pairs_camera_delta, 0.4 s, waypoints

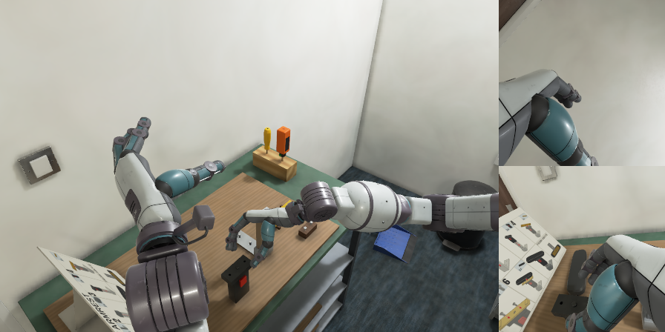R -17 240 982, -46 89 2, -74 -40 55, 66, tips 21 15 153, 30 101 155, 6 101 155. L -118 -29 591, 32 -49 81, 88 47 -7, 119, tips 21 13 152, 30 -130 154, 6 -130 154. Camera 968, -3 -80 -61

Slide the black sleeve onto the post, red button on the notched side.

R: position x=+1 y=+59 z=+44 rotation rx=-0.4 ry=-0.3 rz=+0.3 grip=+1 thumb thumb_x=+0 thumb_y=+0 thumb_z=+0 index index_x=+0 index_y=+0 index_z=+0 | L: position x=+0 y=+0 z=+0
